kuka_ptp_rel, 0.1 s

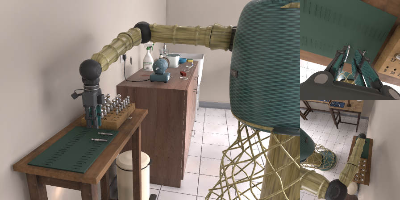R joints 94 29 73 94 92 75 81, 780 -50 90, 1 -1 -100, -29 -96 1, 22. Torso joints 694. Camera 631 942 510, -9 -95 -31, -100 9 0

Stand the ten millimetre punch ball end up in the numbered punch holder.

PTP_REL {A1 -1.28, A2 -0.47, A3 0.61, A4 -1.06, A5 -0.51, A6 0.33, A7 -0.74}
